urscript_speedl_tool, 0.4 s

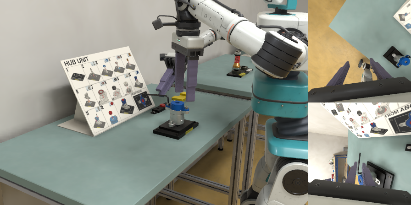R 33 396 1355, -42 50 -76, 32 86 39, 19. L 93 293 992, 0 100 0, -27 0 96, 80. Base. Camera 531, 1 31 95, 100 -2 0

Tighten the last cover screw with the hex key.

speedl(in_tool([0.001, -0.001, 0.004, -0.01, -0.03, -0.02]), a=5) # right
rq_move(216) # right
speedl(in_tool([0.000, 0.000, 0.000, 0.00, 0.00, 0.00]), a=5) # left
rq_move(95) # left
set_base([0.000, 0.000, 0.000])
